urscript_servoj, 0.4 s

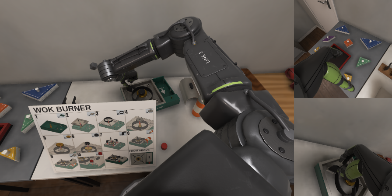R joints 96 30 -119 91 58 -90 129, 556 -261 117, 5 -13 -99, 46 -88 14, 16, tips 15 31 124, 24 62 125, 6 62 126, -10 40 66, -21 40 59. L joints 75 41 -36 72 55 -97 52, 615 331 321, -4 -41 -91, -84 -48 25, 96, tips 15 12 123, 21 -106 124, 4 -106 125, -13 -107 122, -28 -104 102. Torso joints 470. Base. Head -36 51. Camera 87 -44 613, 51 -37 -78, -59 -81 0
servoj([1.6727, 0.5282, -2.0852, 1.5813, 1.0079, -1.5759, 2.2486]) # right
rq_move(212) # right
set_thumb([0.015, 0.031, 0.124]) # right
set_index([0.024, 0.062, 0.125]) # right
set_middle([0.006, 0.062, 0.126]) # right
set_ring([-0.010, 0.040, 0.066]) # right
set_little([-0.021, 0.040, 0.059]) # right
servoj([1.3034, 0.7176, -0.6229, 1.2542, 0.9624, -1.7016, 0.9066]) # left
rq_move(0) # left
set_thumb([0.015, 0.012, 0.123]) # left
set_index([0.021, -0.106, 0.124]) # left
set_middle([0.004, -0.106, 0.125]) # left
set_ring([-0.013, -0.107, 0.122]) # left
set_little([-0.028, -0.104, 0.102]) # left
set_torso([0.470])
set_base([0.000, 0.000, 0.0000])
set_head([-0.6271, 0.8876])

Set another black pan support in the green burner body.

servoj([1.7284, 0.5764, -2.0842, 1.6858, 0.9391, -1.4926, 2.1048]) # right
rq_move(201) # right
set_thumb([0.015, 0.029, 0.125]) # right
set_index([0.024, 0.064, 0.125]) # right
set_middle([0.006, 0.064, 0.126]) # right
set_little([-0.022, 0.040, 0.059]) # right
set_base([0.000, 0.000, -0.0003])
